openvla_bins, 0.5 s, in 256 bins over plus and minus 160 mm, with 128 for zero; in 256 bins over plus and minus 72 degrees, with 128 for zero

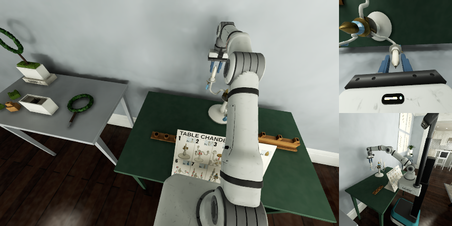R 275 -259 854, 2 63 78, -99 -12 12, 31. Base. Head 13 52. Camera 1570, 0 -62 -78

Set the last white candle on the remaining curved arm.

128 116 113 128 128 128 84 128 128 128 128 128
